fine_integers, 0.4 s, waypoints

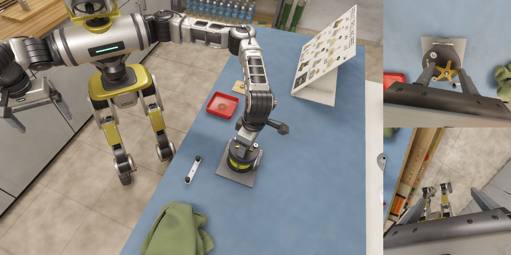R 343 -211 309, 0 0 -100, 0 -100 0, 110. L 534 332 139, 0 0 -100, 57 -82 0, 58. Base. Camera 862 25 793, -57 21 -79, 36 93 -2
34350,-21149,30861,-31411,1,3,11000,53361,33195,13859,29972,9310,19,5782,0,0,0

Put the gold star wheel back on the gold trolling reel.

34374,-21113,30889,-31414,-2,-1,11000,53442,32790,13753,30971,-5041,-4,5379,9,-2,-2
